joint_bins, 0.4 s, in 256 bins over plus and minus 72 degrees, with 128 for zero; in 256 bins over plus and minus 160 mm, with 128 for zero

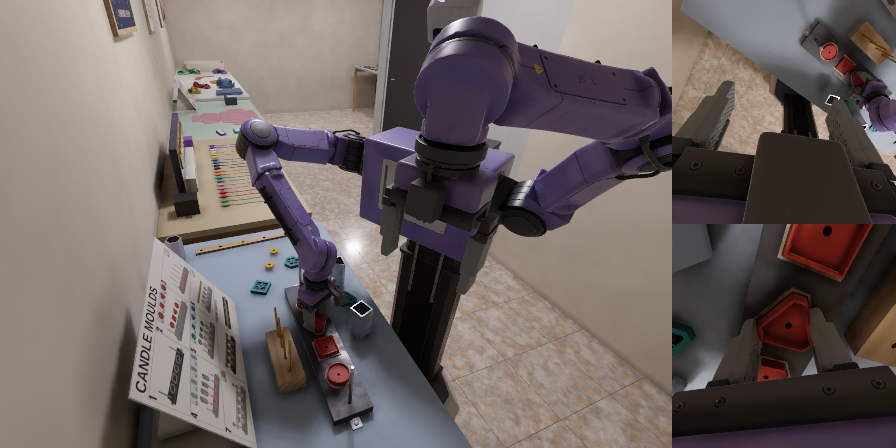R joints 109 27 49 119 72 63 -24, 383 -91 42, 1 0 -100, 100 6 1, 48. L joints 151 29 47 77 2 -123 74, 505 216 469, 0 0 -100, 0 -100 0, 94. Torso joints 767. Base. Camera 826 343 718, -65 -55 -52, -66 75 3

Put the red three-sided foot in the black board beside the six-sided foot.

127 128 128 128 128 128 128 115 128 128 128 128 128 128 128 255 128 128 128 128
